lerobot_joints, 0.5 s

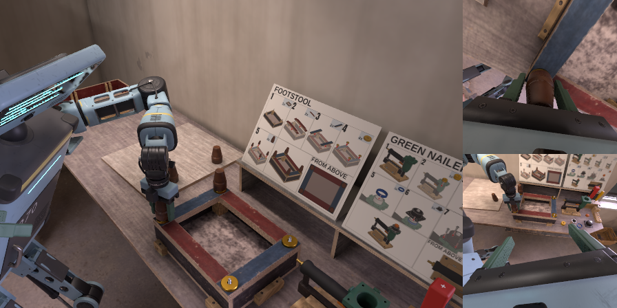R joints 59 78 39 134 -55 90 -3, 293 -303 464, 59 59 -56, 80 -53 28, 110. L joints 128 33 -106 116 -86 77 145, 430 113 124, 0 0 -100, 89 -45 0, 57. Torso joints 401. Base. Camera 725 -757 923, -7 84 -54, 100 8 -1
{"right_j1.pos": 58.6, "right_j2.pos": 78.0, "right_j3.pos": 39.4, "right_j4.pos": 134.1, "right_j5.pos": -54.8, "right_j6.pos": 90.2, "right_j7.pos": -2.6, "right_grip.pos": 100, "left_j1.pos": 127.6, "left_j2.pos": 32.5, "left_j3.pos": -105.5, "left_j4.pos": 116.0, "left_j5.pos": -86.4, "left_j6.pos": 77.3, "left_j7.pos": 144.9, "left_grip.pos": 52, "t1.pos": 400.8, "forward.pos": 0.0, "left.pos": 0.0, "turn_left.pos": 0.0}

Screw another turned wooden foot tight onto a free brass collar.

{"right_j1.pos": 58.6, "right_j2.pos": 78.0, "right_j3.pos": 39.4, "right_j4.pos": 134.1, "right_j5.pos": -54.8, "right_j6.pos": 90.2, "right_j7.pos": -2.6, "right_grip.pos": 100, "left_j1.pos": 126.8, "left_j2.pos": 32.7, "left_j3.pos": -104.7, "left_j4.pos": 116.0, "left_j5.pos": -86.7, "left_j6.pos": 78.0, "left_j7.pos": 127.3, "left_grip.pos": 34, "t1.pos": 400.8, "forward.pos": 0.1, "left.pos": -0.1, "turn_left.pos": 0.0}
